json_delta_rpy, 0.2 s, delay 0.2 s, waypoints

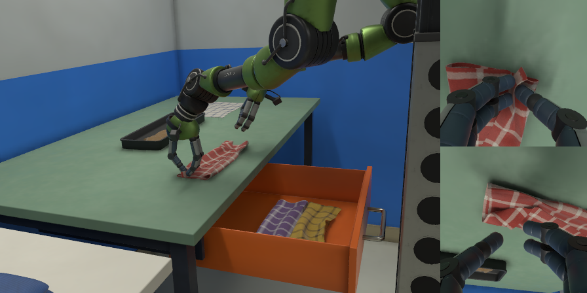R 422 -212 887, 43 15 -89, -44 90 -7, 22, tips 0 -20 146, 12 19 146, -12 18 146. L 483 50 820, -4 0 -100, 99 10 -4, 0, tips 0 10 146, 12 -7 148, -12 -6 148. Base. Camera -48 1023 1204, 39 -88 -28, -92 -39 -5

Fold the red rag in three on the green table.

{"right": {"position": {"x": 0.3, "y": -0.1, "z": -0.5}, "grip": 0.18, "thumb": {"thumb_x": 0.0, "thumb_y": -0.8, "thumb_z": -0.1}, "index": {"index_x": 0.0, "index_y": 0.0, "index_z": -0.3}, "middle": {"middle_x": 0.0, "middle_y": 0.2, "middle_z": 0.1}}, "left": {"position": {"x": -6.2, "y": -0.1, "z": 7.6}, "rotation": {"roll": -0.6, "pitch": -3.6, "yaw": 0.5}, "thumb": {"thumb_x": 0.0, "thumb_y": -18.7, "thumb_z": -9.6}, "index": {"index_x": 0.0, "index_y": 16.0, "index_z": -7.7}, "middle": {"middle_x": 0.0, "middle_y": 15.5, "middle_z": -7.6}}, "base": {"forward": -0.1, "left": 0.6, "turn_left": 0.0}}
